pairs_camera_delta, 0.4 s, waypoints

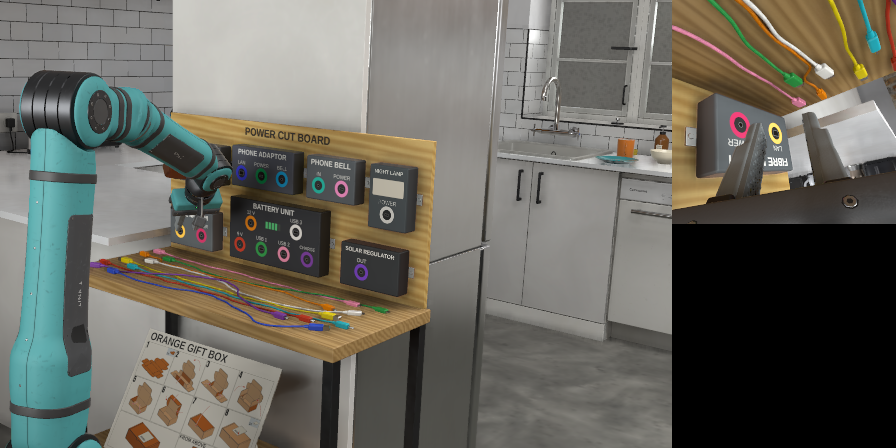R -357 2 2071, -34 56 75, -89 6 -45, 32. Camera 545, 4 -98 -20

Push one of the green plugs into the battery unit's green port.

position x=-32 y=+43 z=+60 rotation rx=+6.1 ry=-11.8 rz=+1.5
